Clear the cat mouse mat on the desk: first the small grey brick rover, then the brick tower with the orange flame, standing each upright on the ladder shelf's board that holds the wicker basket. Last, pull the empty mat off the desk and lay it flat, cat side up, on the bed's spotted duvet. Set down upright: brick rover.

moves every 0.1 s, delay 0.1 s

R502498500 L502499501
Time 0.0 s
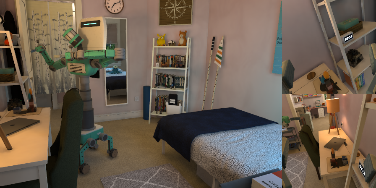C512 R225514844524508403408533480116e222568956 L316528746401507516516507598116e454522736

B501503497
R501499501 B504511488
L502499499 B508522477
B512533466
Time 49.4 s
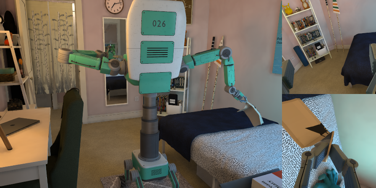C512 R745627734581556519559425471003e673518712 L446528769568507573573507432116e360522660

R549505482501518503500e505520523
R543510483501517504500
R528517486501515504500
R511524489502511504500
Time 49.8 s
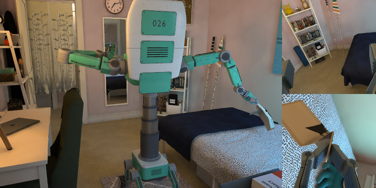C512 R764632727580561500554429454003e675528722 L446528769568507573573507432116e360522660

R491530493502506503500
R475533497501501503500
R465531501500498504500
R460526502499498504500e500508507
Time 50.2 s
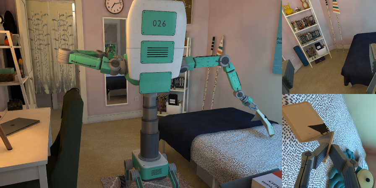C512 R756646726577564498555433451001e676535725 L446528769568507573573507432116e360522659

R457521503498498504500e499502507
R456517505497497504500
R455514506497497503500
R454512506497497503500
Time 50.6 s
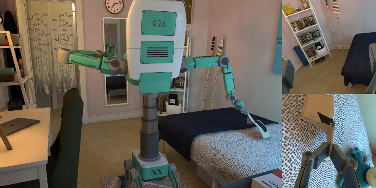C512 R737655728573568499561434455003e675536726 L446528769568507573573507432116e360522659

R454512506497497503500
R455512505497497503500
R455512505497497503500
R455512504496497502500
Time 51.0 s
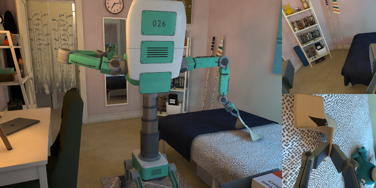C512 R717661730570571499565435461003e675537728 L446528769568507573573507432116e360522659

R455514502493499500500
R455516500491500498500
R457517497488502496500
R458518494486503495500
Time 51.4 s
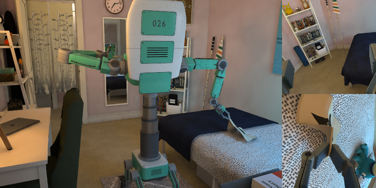C512 R698668731572569490564429470003e673547738 L446528769568507573573507432116e360522660

R457518492484504495500
R458519492484505495500e480542535
R461523492485506493500
R465527490487508491500
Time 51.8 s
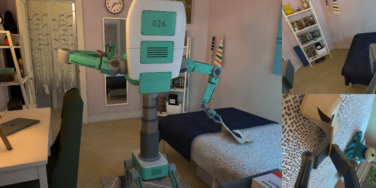C512 R680677727576558470556419484003e664566754 L446528769568507573573507432116e360522660

R473531491492509488500
R479534491495509485500
R482535490496509484500
R484533490497508485500
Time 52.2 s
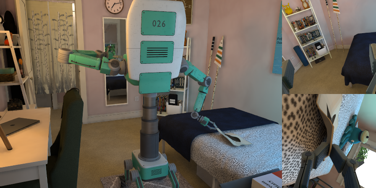C512 R670692724581537454535407487003e646591763 L446528769568507573573507432116e360522660

R487526491498506488500
R490518494499504491500
R495508497500503495500
R499501499500501499500
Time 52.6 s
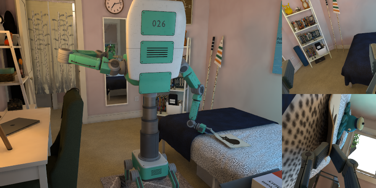C512 R665701721582524448520403487003e634605760 L446528769568507573573507432116e360522660

R500499500
hold
R500499500500500500514
hold
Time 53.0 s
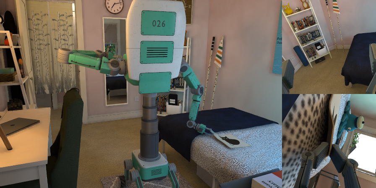C512 R666701721581524447521403488003e634605761 L446528769568507573573507432116e360522660

hold
hold
hold
hold
hold
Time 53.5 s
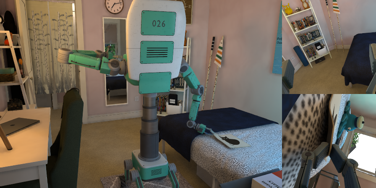C512 R666701721581524447521403488004e634605761 L446528769568507573573507432116e360522660

hold
R499498500
R491497505
R483496510500500500540
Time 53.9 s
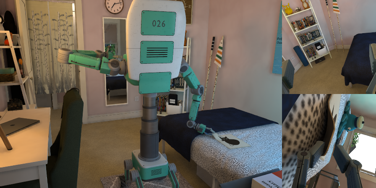C512 R665701721581524447521403488020e634605761 L446528769568507573573507432116e360522659

R476492514501500501540e498495508
R475486515502500502540e504488510
R478474514504500506534
R484461511506500509500
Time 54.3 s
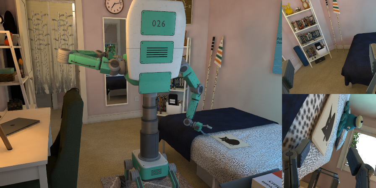C512 R655697728581528448524404485076e637598766 L445528769568507573573507432116e360522659

R490451506507500511500
R492451504507500512500
R494460502506500509500
R496471501504501506500
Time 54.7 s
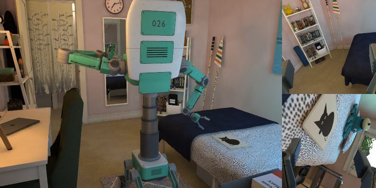C512 R650677731575546452539411476090e652577766 L446528769568507573573507432116e360522659

R498484500502501503500
hold
hold
hold
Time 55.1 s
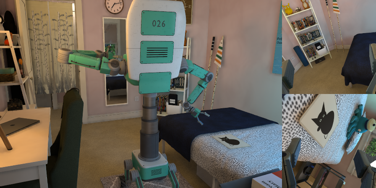C512 R650672731573551453543414473090e655573764 L446528769568507573573507432116e360522659

hold
R500498499
hold
hold
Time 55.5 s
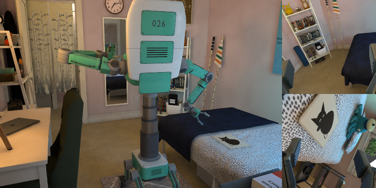C512 R650672731573550453542413473090e655573764 L446528769568507573573507432116e360522660

hold
hold
hold
hold
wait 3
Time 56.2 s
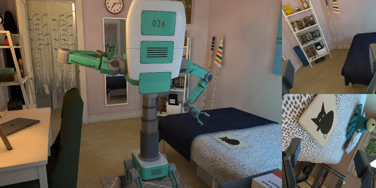C512 R650672731573550453542413473090e655573764 L446528769568507573573507432116e360522660

hold
hold
hold
hold
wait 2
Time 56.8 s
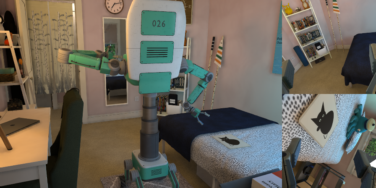C512 R650672731573550453542413473090e655573764 L446528769568507573573507432116e360522660

done
